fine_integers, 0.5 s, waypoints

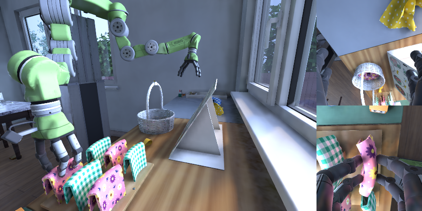R 464 -459 83, 7 2 -100, -98 -17 -7, 19, tips 18 -17 147, 18 18 147, -18 17 147, -18 -18 147. L 504 417 281, -5 -26 -97, 98 -18 0, 126, tips 18 74 147, 18 -74 147, -18 -74 147, -18 74 147. Base. Camera 871 -619 328, -51 83 -24, 86 51 -4
46418,-45862,8268,-23613,19805,-674,1866,1807,-1669,14712,1842,1797,14703,-1842,1695,14701,-1842,-1807,14688,50389,41675,28134,22703,18957,-3010,12610,1842,7401,14657,1842,-7408,14654,-1842,-7407,14654,-1842,7407,14654,0,0,0

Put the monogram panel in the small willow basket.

46392,-45898,8260,-23614,19807,-686,26,1804,1634,12749,1842,-2672,11728,-1842,-2729,11724,-1842,2617,11841,50416,41648,28134,22700,18954,-3011,12610,1842,7401,14657,1842,-7409,14653,-1842,-7409,14653,-1842,7409,14653,14,-19,-3
